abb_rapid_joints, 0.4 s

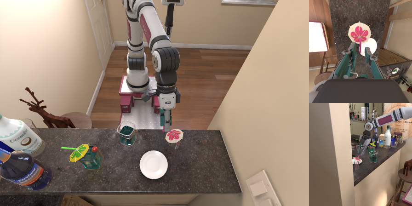R joints -2 13 18 100 -7 49 -71, 730 154 159, 31 8 -95, 95 6 31, 24. Torso joints 487. Camera 1053 86 634, -67 3 -74, 1 100 4
MoveAbsJ [-2.0,13.3,17.7,99.6,-7.1,49.4,-71.5], vmax, fine, tool0;
g_MoveTo 23.8;
Set_torso [486.6];

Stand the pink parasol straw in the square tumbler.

MoveAbsJ [-2.9,15.7,17.3,100.6,-8.9,46.1,-70.0], vmax, fine, tool0;
g_MoveTo 23.2;
